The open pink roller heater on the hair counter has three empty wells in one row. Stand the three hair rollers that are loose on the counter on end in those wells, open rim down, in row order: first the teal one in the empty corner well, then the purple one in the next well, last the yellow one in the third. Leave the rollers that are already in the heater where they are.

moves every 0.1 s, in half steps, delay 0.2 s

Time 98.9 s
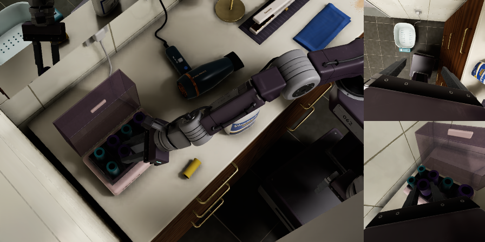C567 R459786342429571500500500600035e562715366 L592760299500600500442500581110e652673311

R503510500
R503506500
R503502500
hold
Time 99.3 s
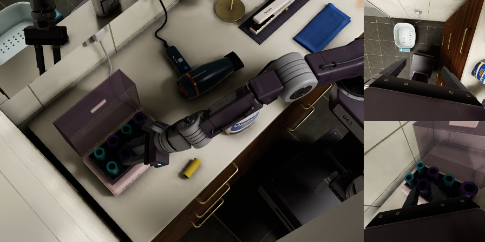C567 R459790342429571500500500600035e561716366 L592760299500600500442500581110e652673311

hold
R503500500500500500510
R503500500500500500507
hold
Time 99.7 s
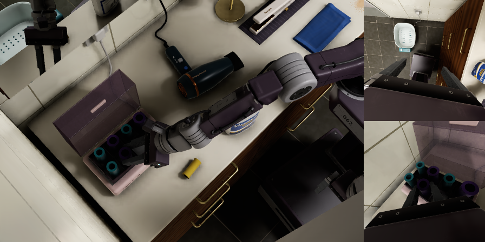C567 R459790342429570500500500600035e561716366 L592760299500600500442500581110e652673311

R503498500
R504488502
R504472502
R508456500500498497500
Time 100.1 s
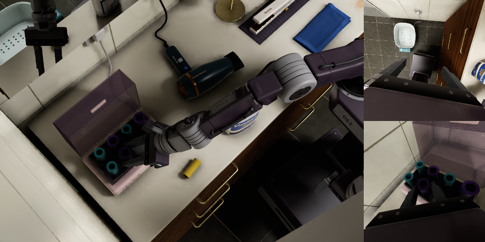C567 R459790342429570500500500600042e561716366 L592760298500600500442500581110e652673311

R516446499503494494500
R527452497506486489500
R543468496508480482500
R554486496509474478500
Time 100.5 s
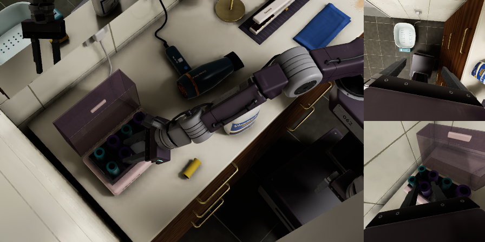C567 R462780342432573498495498600042e564709367 L592760299500600500442500581110e652673311

R557494497511472476500
R560500497512472475503
R560504497512472475500
R560508497512472475500
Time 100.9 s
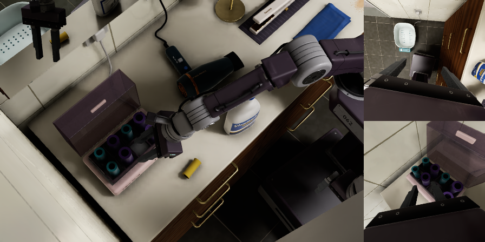C567 R472779342446584493476493597045e566703370 L592760299500600500442500581110e652673311

R560508497511472476500
R560510497509472475500
R559512499511472474500
R558514501512474475503
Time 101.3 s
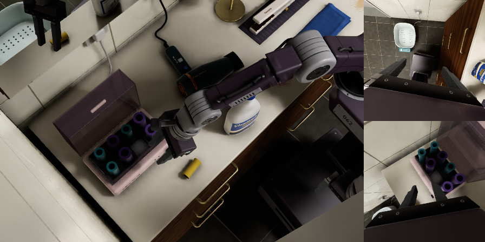C567 R486781341465593490453491588045e567701370 L592760299500600500442500581110e652673311

R559516499512474475500
R559516499512472475500
R559518499512472475500
R558522501511474476500
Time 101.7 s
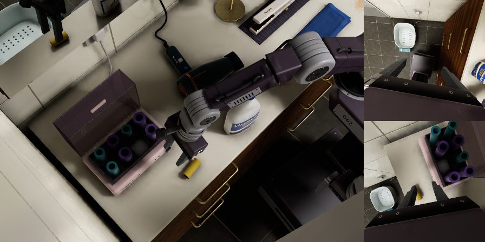C567 R496784341481598493438493578048e567702369 L592760299500600500442500581110e652673311

R557526502509474478500
R548528502509478481500
R534526501506486486500
R520522501505492493500
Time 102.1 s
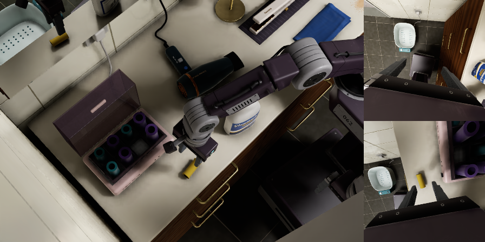C567 R507789341497600498424499565048e566705367 L592760299500600500442500581110e652673311

hold
hold
hold
R503510500500500500497
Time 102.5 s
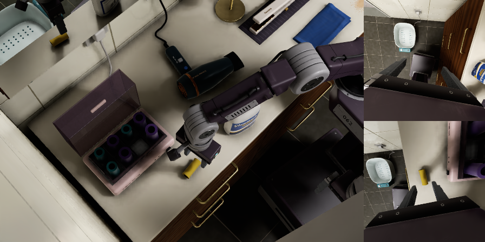C567 R509792341500600500421500562048e565707366 L592760299500600500442500581110e652673311

R503524500500500500496
R503542500500498500500
R501552501500498500496
R501554501
R501546501499500501496
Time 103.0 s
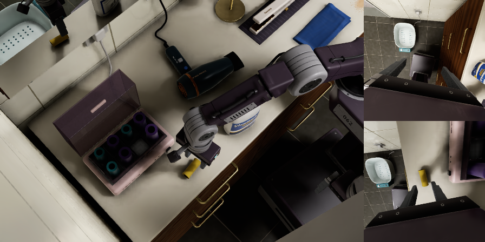C567 R509799341500600500421500561040e564711366 L592760299500600500442500581110e652673311

R503536500
R503524500
R503512500
hold
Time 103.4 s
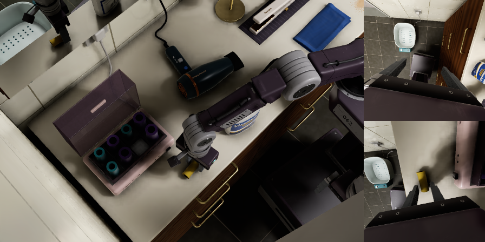C567 R509808341500600500421500561036e562714365 L592760299500600500442500581110e652673311

hold
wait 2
R503498500500500500496
hold
hold
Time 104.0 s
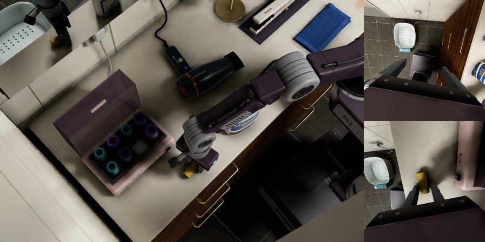C567 R509809341500600500421500561036e562715365 L592760299500600500442500581110e652673311

R501498499500500500496
hold
R503498500500500500496
hold
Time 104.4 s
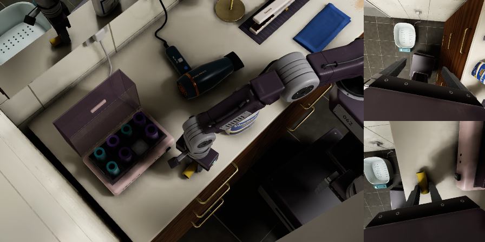C567 R509809341500600500421500561028e562715365 L592760299500600500442500581110e652673311

R503498500500500500496
hold
hold
R501494501
R501482501
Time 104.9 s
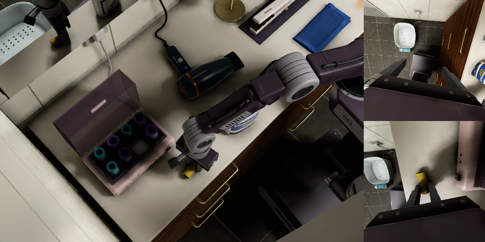C567 R509809341501600500421501561025e562715365 L592760299500600500442500581110e652673311

R503464500501498501500
R503444500504494502500
R501432499510488502500
R497438497518480502500
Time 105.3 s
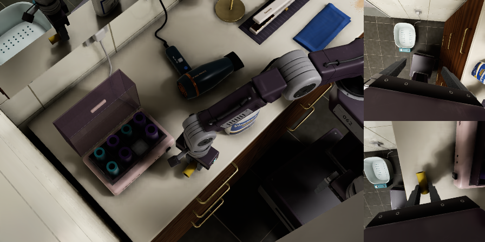C567 R509803341500600501420499560025e563711365 L592760299500600500442500581110e652673311

R496454496524474505500
R494466497525472507500
R493472498525470507500
R492476500525472507500
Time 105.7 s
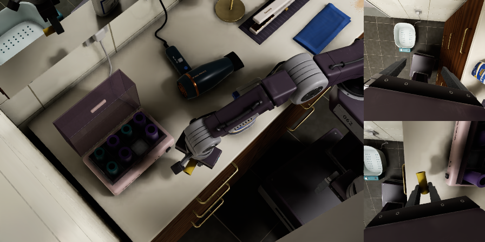C567 R508793341495599515411489544025e566712361 L592760298500600500442500581110e652673311

R490478498527472508500
R490480498525472509500
R489482500525472509500
R487484501525472509500
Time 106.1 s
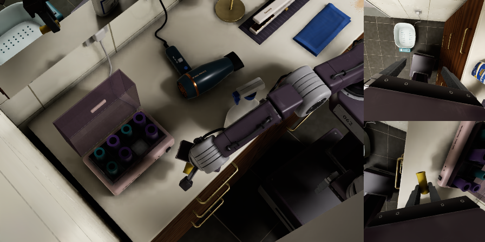C567 R505788340485594531405478522025e568715355 L592760298500600500442500581110e652673311

R484484501525474509500
R483484502526474511500
R483484502526474511500
R481486504526474511500
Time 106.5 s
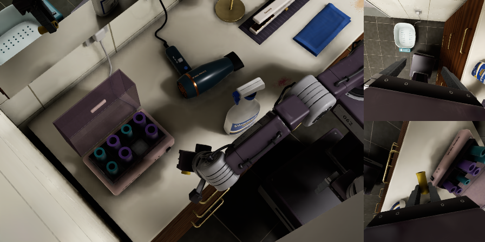C567 R502785340472586543405470498025e570717350 L592760298500600500442500581110e652673311

R481486504526476511500
R480488505528476512500
R477488505528476512500
R476488506528476512500
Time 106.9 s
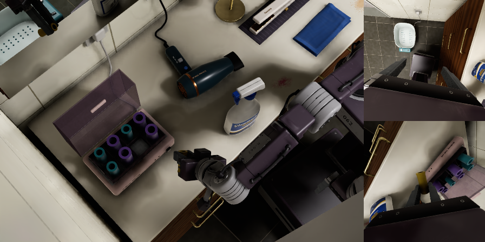C567 R497783341457574552410465475025e573718347 L592760298500600500442500581110e652673311

R476488506528476512500
R474488507529478514500
R471488507531478513500
R470488509531478513500
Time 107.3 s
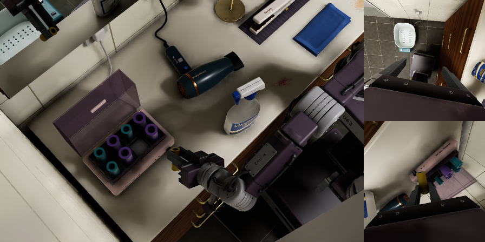C567 R491780342442558557419465453025e574719345 L592760298500600500442500581110e652673311

R470490512531480513500
R470490512531480513500
R467492511531482513500
R464492514531482513500
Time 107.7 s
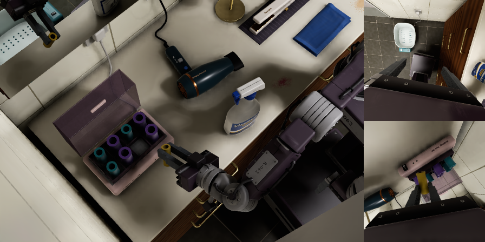C567 R485779344429539559430471435025e574723344 L592760298500600500442500581110e652673311

R463492516532482511500
R461494517532484511500
R462498518533486513500
R462500518534486510500
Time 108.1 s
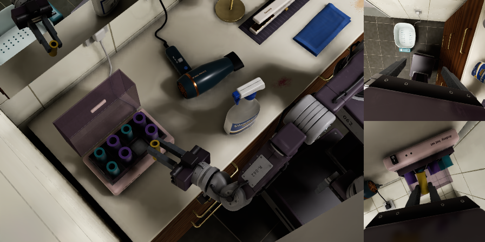C567 R476778347420520556441483421025e571729345 L592760298500600500442500581110e652673311

R462502518532488508500
R470506514525490507500
R481508512518494505500
R491506505
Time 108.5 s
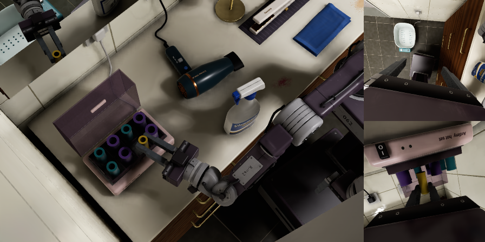C567 R468779351414503552448497415025e568740348 L592760298500600500442500581110e652673311

hold
hold
hold
hold
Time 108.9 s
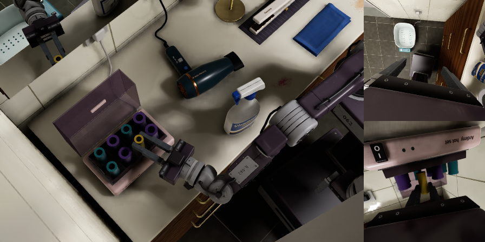C567 R467780351414500551449500414025e567743349 L592760298500600500442500581110e652673311

R503506503
R503516503
R503524503
R504524502500498500500
R504520502
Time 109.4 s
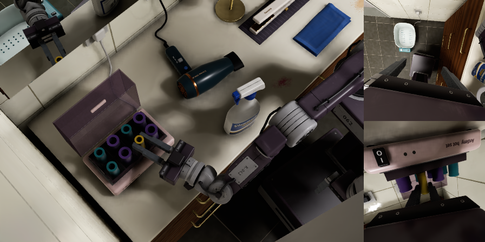C567 R467783351414500551449500414025e567746349 L592760298500600500442500581110e652673311

R503516500
R501510501
R503508500
hold
